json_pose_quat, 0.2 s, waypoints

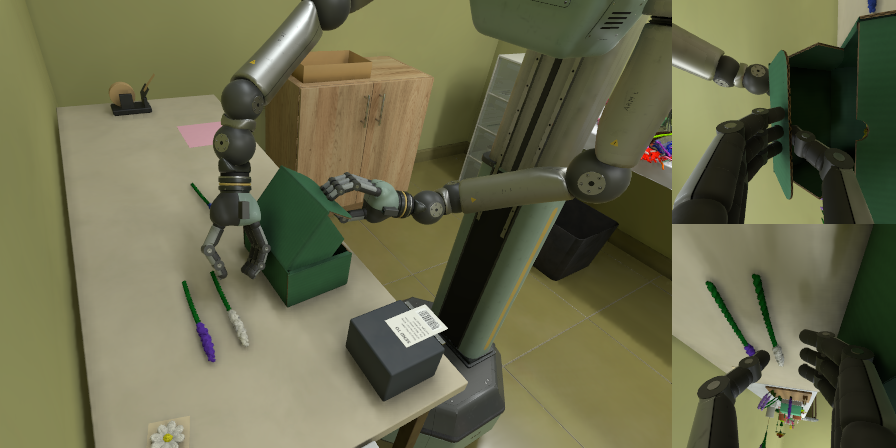R 671 -20 59, 19 47 -86, -98 4 -20, 34, tips 0 -26 145, 23 26 147, 0 26 147, -23 24 146. L 462 -41 160, 95 -26 19, 23 12 -97, 1, tips 0 11 145, 23 -8 146, 0 -8 146, -23 -7 146. Base. Camera 840 545 602, -46 -67 -59, -86 50 10
{"right": {"position": [0.671, -0.020, 0.059], "rotation": [0.242, -0.685, 0.680, 0.100], "gripper": 0.034, "thumb": [0.000, -0.026, 0.145], "index": [0.023, 0.026, 0.147], "middle": [0.000, 0.026, 0.147], "ring": [-0.023, 0.024, 0.146]}, "left": {"position": [0.462, -0.041, 0.160], "rotation": [0.522, -0.341, 0.537, -0.568], "gripper": 0.001, "thumb": [0.000, 0.011, 0.145], "index": [0.023, -0.008, 0.146], "middle": [0.000, -0.008, 0.146], "ring": [-0.023, -0.007, 0.146]}, "base": [0.000, 0.000, 0.000]}

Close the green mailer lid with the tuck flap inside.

{"right": {"position": [0.670, -0.019, 0.059], "rotation": [0.241, -0.684, 0.682, 0.100], "gripper": 0.036, "index": [0.023, 0.027, 0.147], "middle": [0.000, 0.028, 0.148]}, "left": {"position": [0.458, -0.040, 0.167], "rotation": [0.486, -0.377, 0.568, -0.547], "thumb": [0.000, 0.010, 0.144], "ring": [-0.023, -0.008, 0.146]}}
